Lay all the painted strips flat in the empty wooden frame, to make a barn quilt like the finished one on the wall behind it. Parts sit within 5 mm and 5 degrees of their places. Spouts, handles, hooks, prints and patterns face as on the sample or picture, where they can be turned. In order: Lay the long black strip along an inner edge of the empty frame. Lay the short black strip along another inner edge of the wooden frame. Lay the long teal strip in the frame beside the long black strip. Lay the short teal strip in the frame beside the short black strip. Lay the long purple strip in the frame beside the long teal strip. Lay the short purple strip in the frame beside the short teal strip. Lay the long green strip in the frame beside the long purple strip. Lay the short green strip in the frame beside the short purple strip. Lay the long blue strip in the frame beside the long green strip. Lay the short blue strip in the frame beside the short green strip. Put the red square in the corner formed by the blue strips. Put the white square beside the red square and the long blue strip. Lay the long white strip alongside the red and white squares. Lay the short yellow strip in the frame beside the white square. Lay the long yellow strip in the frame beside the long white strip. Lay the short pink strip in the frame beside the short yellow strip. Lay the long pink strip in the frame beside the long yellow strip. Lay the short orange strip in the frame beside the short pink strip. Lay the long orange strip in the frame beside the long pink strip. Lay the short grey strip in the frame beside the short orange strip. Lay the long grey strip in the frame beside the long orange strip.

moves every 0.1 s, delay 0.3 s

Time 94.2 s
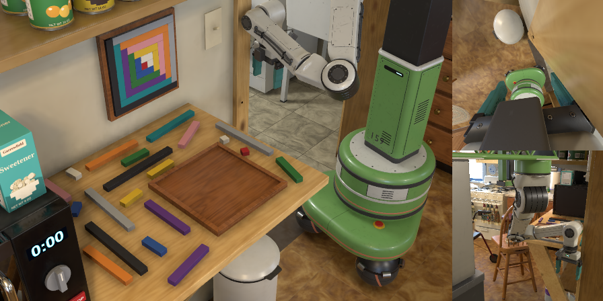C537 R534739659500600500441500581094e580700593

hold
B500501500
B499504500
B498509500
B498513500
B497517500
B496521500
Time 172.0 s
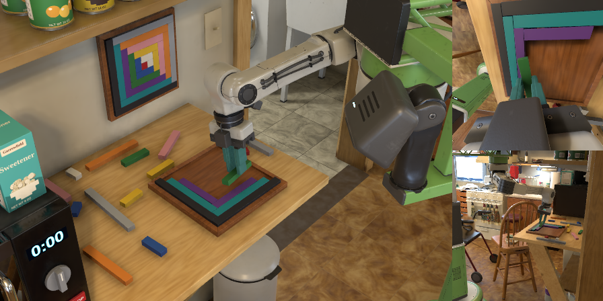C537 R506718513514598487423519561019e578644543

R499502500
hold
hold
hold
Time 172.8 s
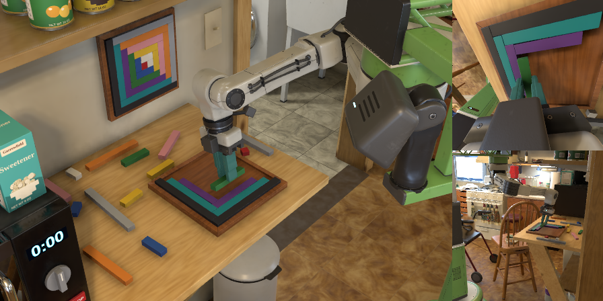C537 R502721511515598485430521568019e575646543

R500507496
R501504495
R501502495
hold
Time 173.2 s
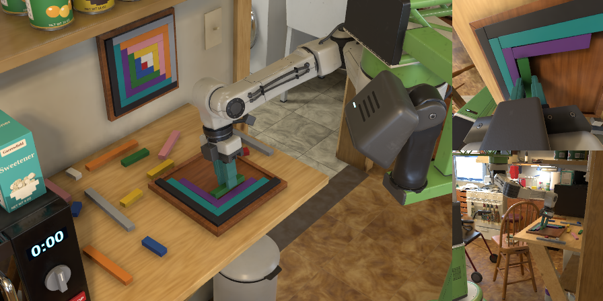C537 R502726510515598485430521568019e574649543

R499501498
R499502499
hold
hold
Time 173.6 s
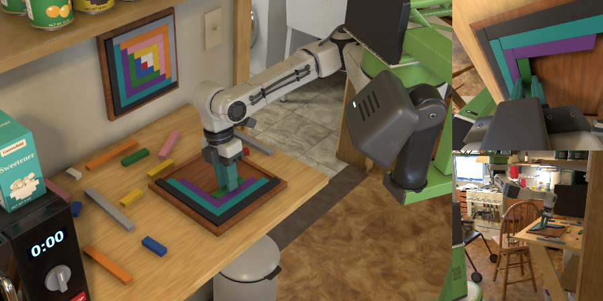C537 R503727509515598486430521568019e574650543

R499500499
hold
hold
R499500499500500500511
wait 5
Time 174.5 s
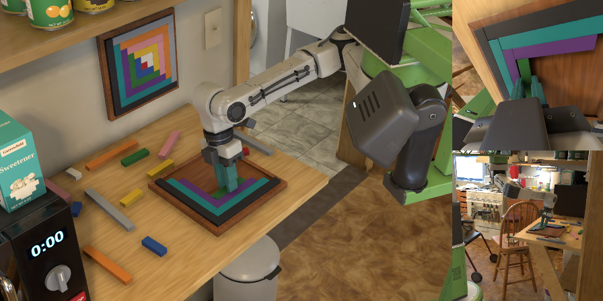C537 R503727509515598486430521568019e574650543

R499495500
R498487501
R491482506501500501500
R480481513502500502500
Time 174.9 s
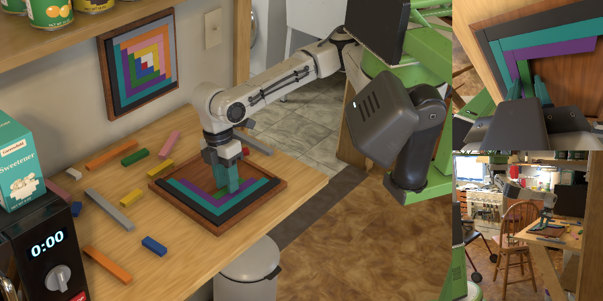C537 R502727509515598486430521568030e573650543

R467484520503500502500
R457489527503501503500e469490499
R451494530503501504500
R449496531504501504500
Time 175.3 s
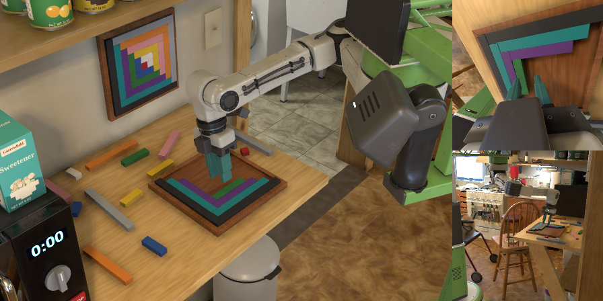C537 R494719514513598488429517569030e568646543

R449498531504500504500
R449500531504500504500
R449502532504501504500e457503488
R448503531504501504500e455503485
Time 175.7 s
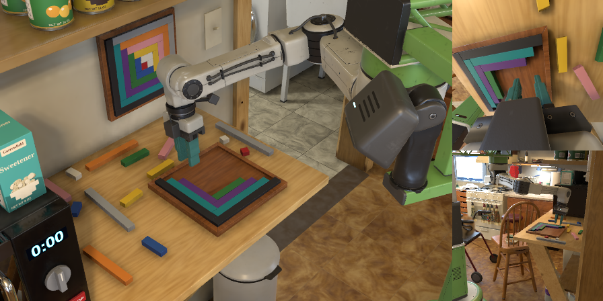C537 R473718526508599492429511570030e553645541

R453504529504501504500e459503484
R460507525504500503500
R470507519503500503500
R480509512502500502500
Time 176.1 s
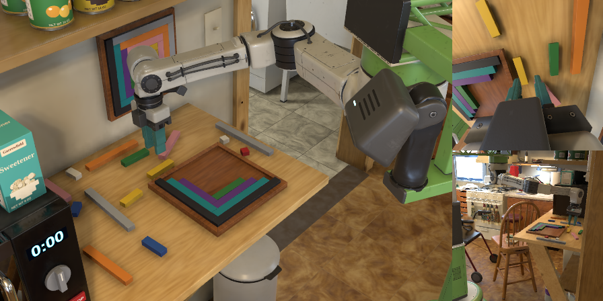C537 R454718537503600496430505571030e539646536

R489508508
R495506504
R499503501501500501500
hold
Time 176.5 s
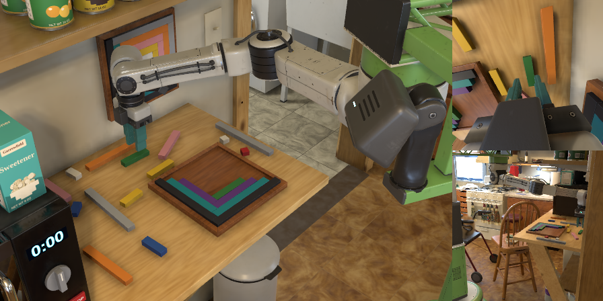C537 R442722544501600499430501571030e525649529

hold
hold
R500507500
R499514499
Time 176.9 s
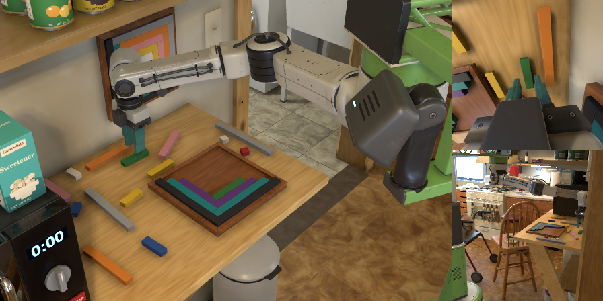C537 R442723544500600500430500571030e525649529

R499515498
R499512499
R500508500
R500505500
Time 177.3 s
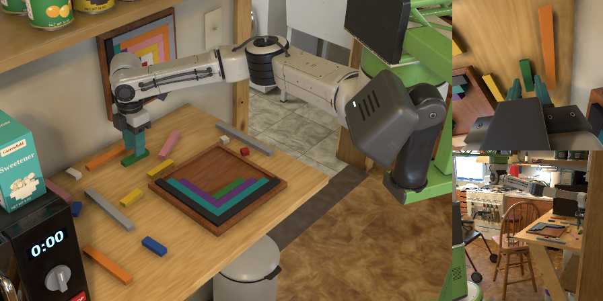C537 R441727544500600500430500571030e525652528

hold
hold
hold
R500500499500500500470
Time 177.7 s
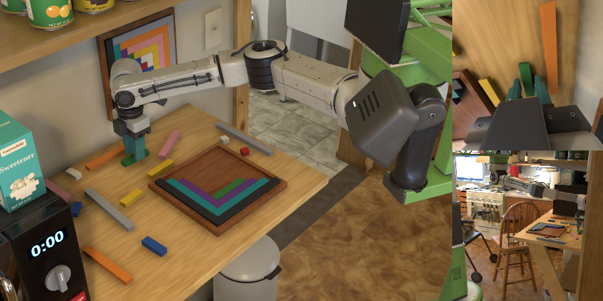C537 R441730544500600500430500571030e524654528

hold
hold
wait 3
R500495500
R500486500
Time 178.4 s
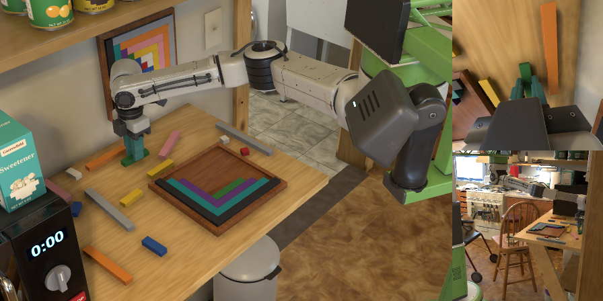C537 R441730544500600500430500571019e524654528

R503478499500505500500
R507474496499513501500
R515476490497521502500
R525480483496527502500e533491518
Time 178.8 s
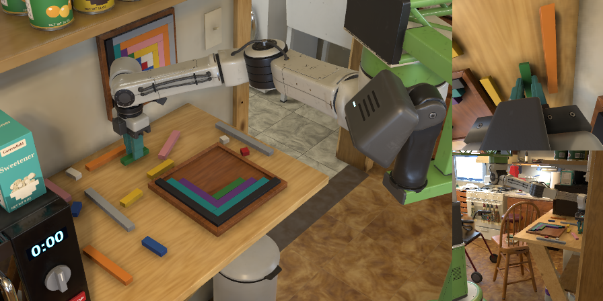C537 R441726544500600500430500572019e525651529

R532486478496531502500e541493519
R535492476495532501500e542500516
R536498475494532501500e541506513
R535499474494532501500e541507510
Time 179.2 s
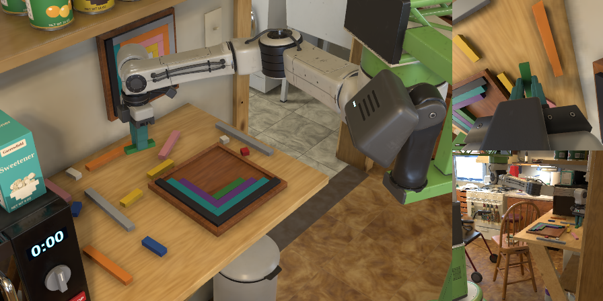C537 R449717539497600497457501590019e539648536

R536500474494532500500e540507508
R536500475494532500500e540508506
R536502475493532500500e541510504
R536503474493531499500e539513501
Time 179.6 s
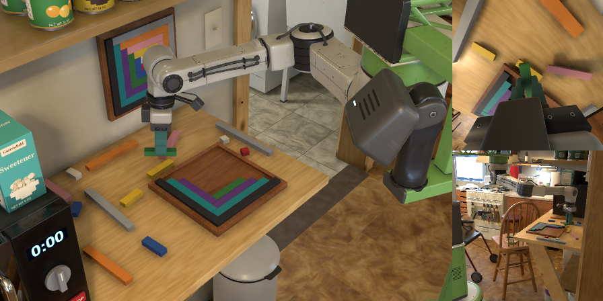C537 R464716528492599493503508600019e556650541

R533504477493529499500e536514499
R527505481494525499500
R521506485495519499500
R513507490496513499500
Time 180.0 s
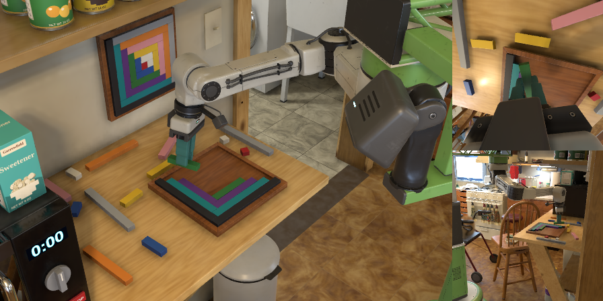C537 R478716519488599489541515590019e569654542

R507507495498508499500
R503505498
R502502499500501500500
hold
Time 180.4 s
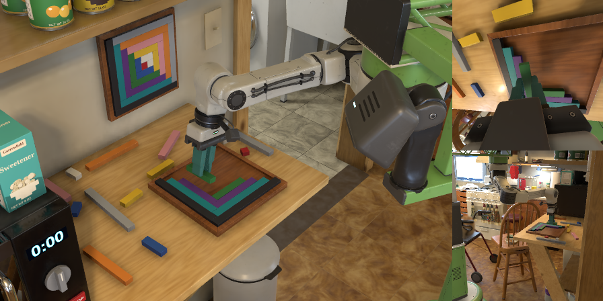C537 R487719513486598485566521573019e579659541

R500500500
hold
hold
hold
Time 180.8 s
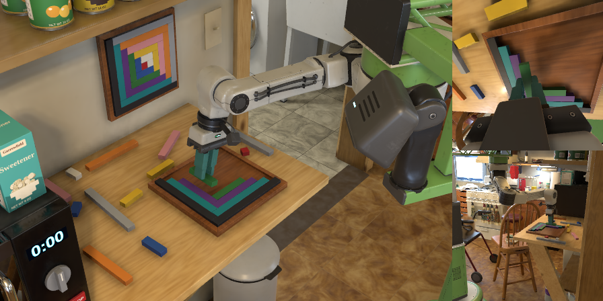C537 R488720512486598485568521570019e580660541

R501507499
R501513499
R501513498
R501510497
R500507496
R499504495
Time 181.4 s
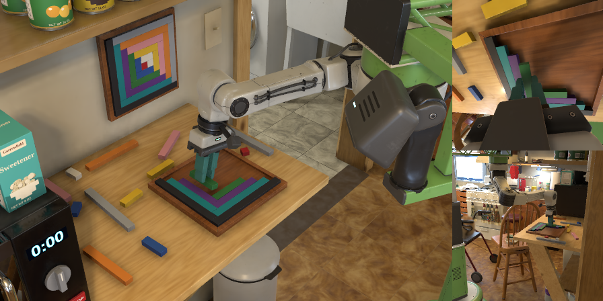C537 R488724512486598485568521570019e580663540

R499502496
R500501497
R500501500
R501501501
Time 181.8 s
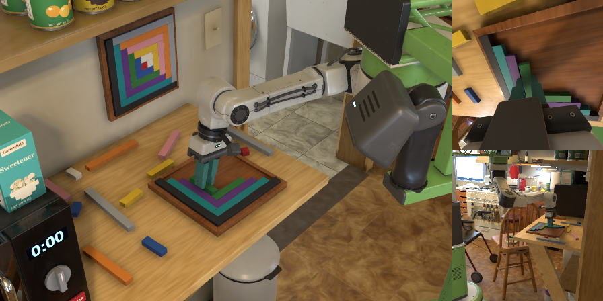C537 R488726510486598485568521570019e580664539

R501501501
hold
hold
R500500500500500500511
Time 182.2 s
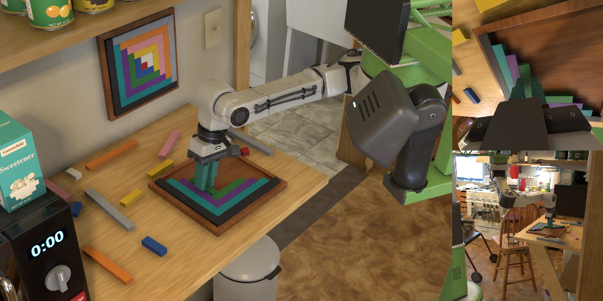C537 R488727510486598485568521570019e580665539

hold
hold
hold
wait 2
R500498500
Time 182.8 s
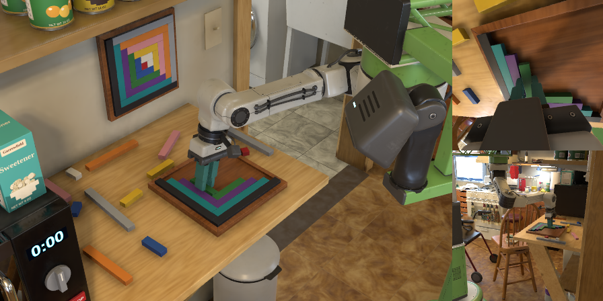C537 R488727510486598485568521570027e580665539

R499491499
R498484496
R493482487502499499500
R486483475503499497500e470488504
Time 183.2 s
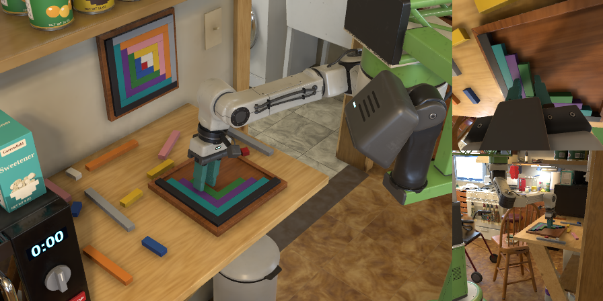C537 R488726510486598485568521570030e580664539

R479488463504498496500e454489502
R475493456504498496500e445493498
R473497453504497496500e441497493
R472499452504497496500e439498488
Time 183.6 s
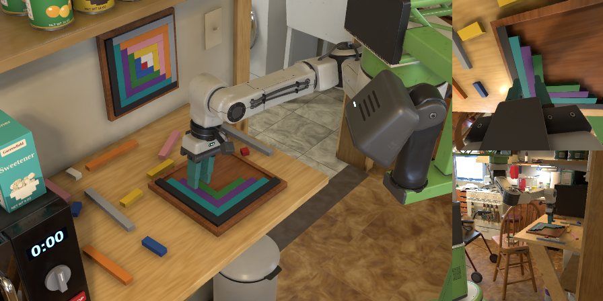C537 R484720503488599488568517572030e573661540

R473501452504497496500e438498483
R474503453504498497500
R477504459504498497500
R481505467503498497500
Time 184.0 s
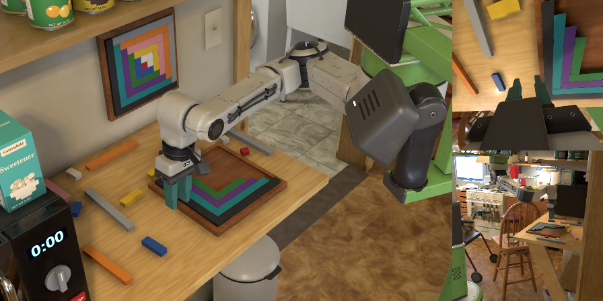C537 R471719480496600495565507576030e542659535

R487507477502499498500
R492508486501499499500
R496506494
R499503498
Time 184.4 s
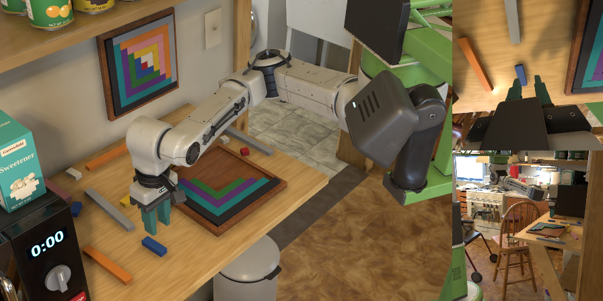C537 R463721466500600500564500577030e524660526

R500501500
hold
R500500500
hold
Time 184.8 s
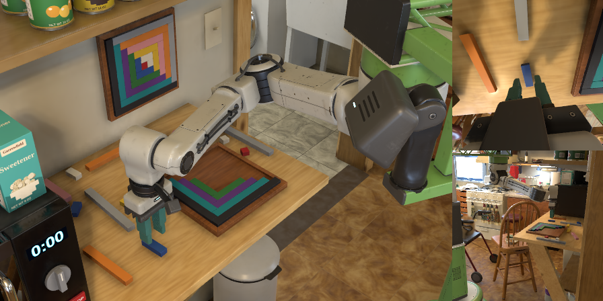C537 R462723464500600500563500578030e523661525

hold
R500507500
R500514500
R500515500500499500500e500505498
R500512500
R500508500
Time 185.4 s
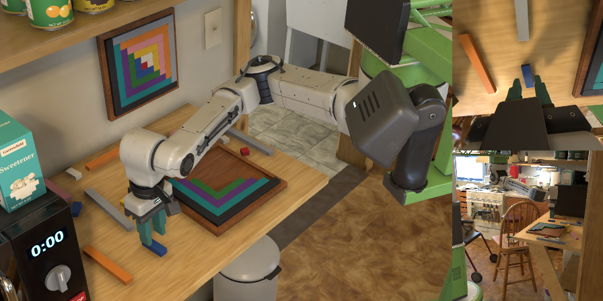C537 R462726464500600500563500578030e523663525

R500505500
hold
hold
hold
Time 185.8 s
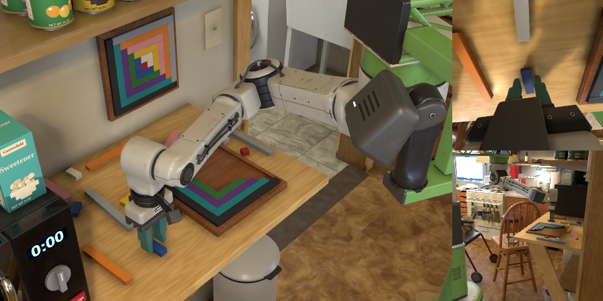C537 R462730464500600500562500578030e523664524

R500500500500500500470
hold
hold
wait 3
R501494500
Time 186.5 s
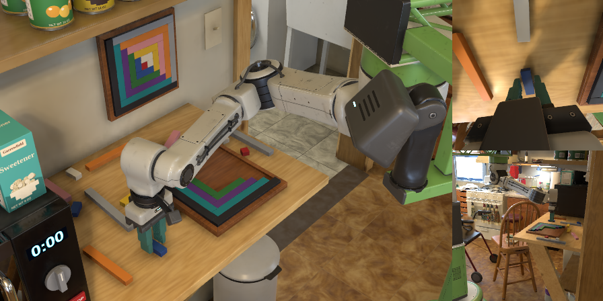C537 R462730464500600500562500578020e523664524

R501485500
R502477503500505500500
R506474508499515498500
R514475518498524497500e517491513
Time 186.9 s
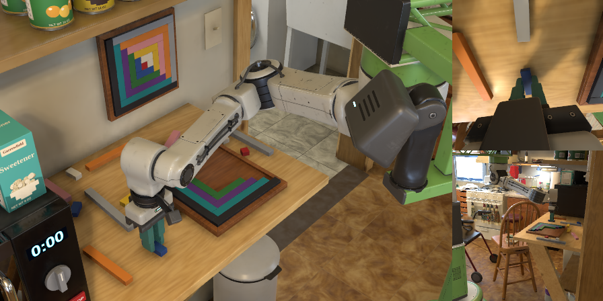C537 R462728464500600500562500578019e523663525

R522480528498530497500e530493519
R527487535499533496500e537497520
R528493537498534495500e540501518
R529497538499534495500e542503516
